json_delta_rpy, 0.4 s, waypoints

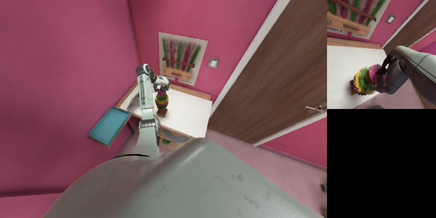R 498 -516 365, -1 0 -100, -44 -90 0, 19, tips 23 30 129, 23 84 130, 8 53 89, -13 48 79. Base. Head -49 55. Camera 78 -54 997, 38 -43 -82, -75 -66 0

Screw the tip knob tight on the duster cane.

{"arm": {"position": {"x": -0.3, "y": -1.9, "z": -0.1}, "rotation": {"roll": -0.1, "pitch": -0.3, "yaw": 38.6}, "grip": 0.17, "thumb": {"thumb_x": 0.1, "thumb_y": 0.0, "thumb_z": 0.0}, "index": {"index_x": -0.2, "index_y": 0.3, "index_z": -0.2}, "middle": {"middle_x": 0.0, "middle_y": 0.1, "middle_z": 0.0}, "ring": {"ring_x": 0.0, "ring_y": 0.4, "ring_z": 0.1}}, "base": {"forward": -0.1, "left": 0.0, "turn_left": 0.0}}
